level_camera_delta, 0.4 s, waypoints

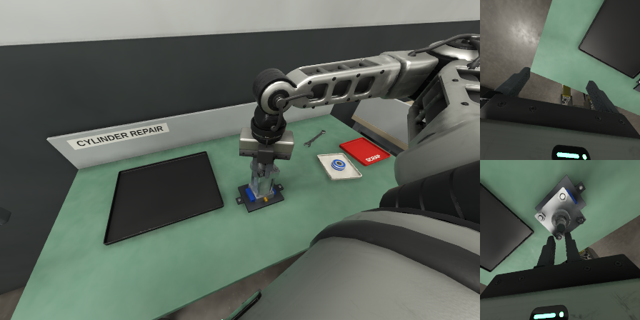R 56 319 275, 0 100 0, 99 0 -13, 20. L -409 225 77, 0 100 0, 84 0 54, 110. Base. Head -33 45. Camera 477, 0 71 71, 100 0 0

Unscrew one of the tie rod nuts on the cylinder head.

R497500503500604500500 L500500500 B500500500 E500500
